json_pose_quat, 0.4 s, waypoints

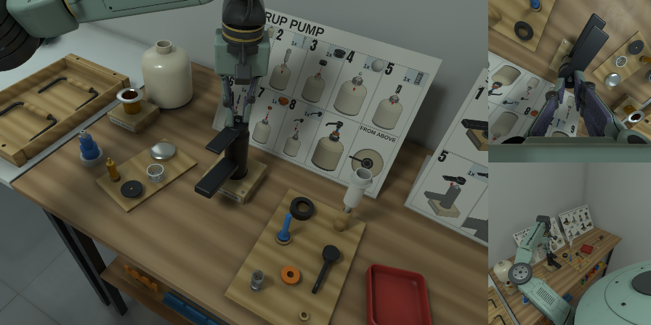R 786 -124 185, 0 0 -100, -64 77 0, 16. Camera 384 -428 589, 56 39 -73, 62 -78 5
{"arm": {"position": [0.786, -0.124, 0.185], "rotation": [0.001, 0.337, -0.941, -0.002], "gripper": 0.016}}

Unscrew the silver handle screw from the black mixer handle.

{"arm": {"position": [0.787, -0.130, 0.184], "rotation": [0.001, -0.121, -0.993, -0.001]}}
